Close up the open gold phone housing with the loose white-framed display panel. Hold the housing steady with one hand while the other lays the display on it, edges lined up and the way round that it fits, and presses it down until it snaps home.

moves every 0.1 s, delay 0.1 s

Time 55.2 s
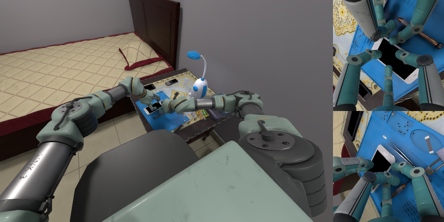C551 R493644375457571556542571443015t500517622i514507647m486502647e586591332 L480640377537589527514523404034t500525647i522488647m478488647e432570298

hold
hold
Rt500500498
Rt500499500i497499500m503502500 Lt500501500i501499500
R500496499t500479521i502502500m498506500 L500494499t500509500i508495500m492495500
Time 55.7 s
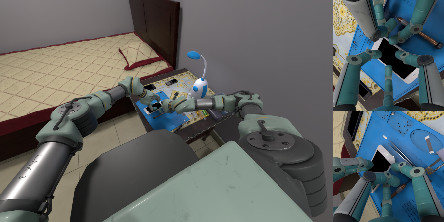C551 R493644375457571556542571443015t500516620i514507647m486502647e586591332 L480640377537589527514523404034t500525646i522488647m478488647e431570298

R501492497t500460526i510507500m489512499 L500487499t500517500i515491500m485491500
R503484495t500456521i519512499m481516499 L498477497t500524500i521488500m479487500
R504477493t500461509i523514500m477515500 L495468494t500519500i518490500m482490500
R507470490t500473502i518511500m482511500 L491462492
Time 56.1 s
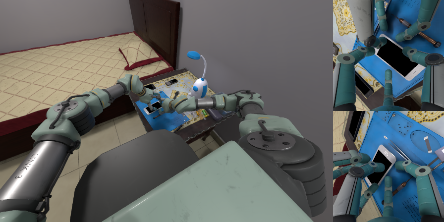C551 R493641374457571556542571443047t500472646i528516646m472517646e587589332 L479635376537589527514523404078t500548647i540477647m460477647e429567298

R510466485 L489459491
R514462481t500492500m495502500 L488458490
R516460478 L487458488
R516460478 L488462489
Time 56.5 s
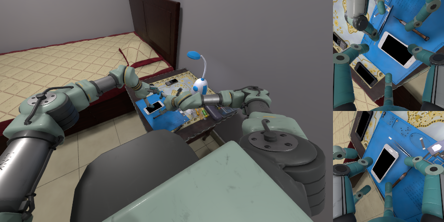C551 R497629368457571556542571443074t500455647i539523646m461522646e592583332 L476622374536589527514523404088t500552647i545474647m455474647e420558297

R516460477 L489469490
R513468482 L492479493
R508480488 L496488495
hold
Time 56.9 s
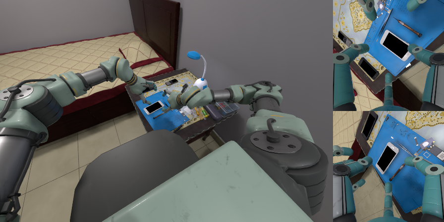C551 R502619363457571557542571444074t500455647i539523646m461522646e596578332 L473614372537589527514523404088t500552647i545474647m455474647e416553296

hold
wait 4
R499497499
hold
hold
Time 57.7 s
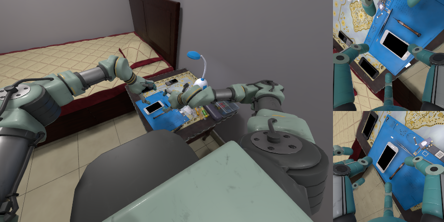C551 R502618362457571556543571443074t500455647i539523646m461522646e597577332 L473614371537589527514523404088t500552647i545474647m455474647e415552295

hold
hold
hold
hold
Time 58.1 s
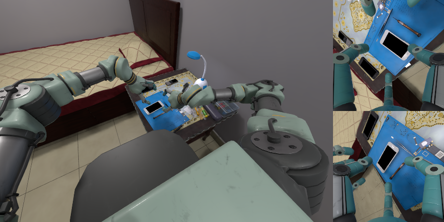C551 R502618362457571556542571443074t500455647i539523646m461522646e597577332 L473614371537589527514523404088t500552647i545474647m455474647e415552295

hold
hold
hold
hold
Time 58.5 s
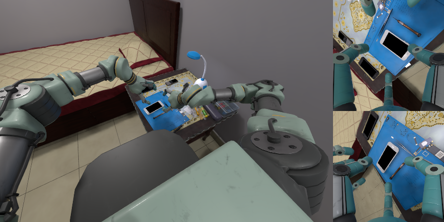C551 R502618362457571556542571443074t500455647i539523646m461522646e597577332 L473614371537589527514523404088t500552647i545474647m455474647e415552295

done
